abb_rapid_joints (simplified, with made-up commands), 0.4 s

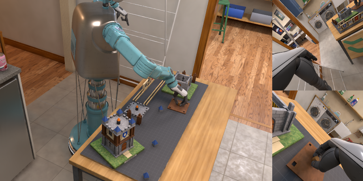R joints 72 79 -101 114 28 -61 100, 423 -453 37, 0 0 -100, 78 -63 0, 10, tips 15 35 124, 24 60 125, 6 60 125. L joints -26 51 60 141 85 -91 -4, 288 392 234, 0 0 -100, -92 39 0, 64, tips 15 8 124, 15 -100 126, 6 -43 74. Torso joints 337. Base. Camera -339 -1626 1059, 30 76 -57, 94 -32 7
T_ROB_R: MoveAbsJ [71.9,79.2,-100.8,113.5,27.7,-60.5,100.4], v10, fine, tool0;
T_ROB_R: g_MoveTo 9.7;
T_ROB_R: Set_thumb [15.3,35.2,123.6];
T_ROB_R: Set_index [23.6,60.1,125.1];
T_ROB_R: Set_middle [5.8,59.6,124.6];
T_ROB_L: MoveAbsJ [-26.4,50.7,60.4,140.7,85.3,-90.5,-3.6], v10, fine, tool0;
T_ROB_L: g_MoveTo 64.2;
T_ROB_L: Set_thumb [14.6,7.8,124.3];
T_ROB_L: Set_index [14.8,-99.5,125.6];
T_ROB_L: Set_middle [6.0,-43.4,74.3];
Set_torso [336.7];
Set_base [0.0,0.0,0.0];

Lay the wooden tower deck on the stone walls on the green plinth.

T_ROB_R: MoveAbsJ [80.9,77.7,-99.7,119.2,35.6,-71.3,97.9], v200, fine, tool0;
T_ROB_R: g_MoveTo 0.0;
T_ROB_R: Set_thumb [17.1,52.0,117.4];
T_ROB_R: Set_index [22.1,51.4,122.3];
T_ROB_R: Set_middle [5.5,51.6,121.3];
T_ROB_L: MoveAbsJ [-26.5,50.6,60.2,140.7,85.1,-90.4,-3.7], v10, fine, tool0;
T_ROB_L: g_MoveTo 64.1;
T_ROB_L: Set_thumb [14.7,6.9,124.3];
T_ROB_L: Set_index [14.7,-101.1,125.5];
T_ROB_L: Set_middle [6.0,-43.4,74.5];
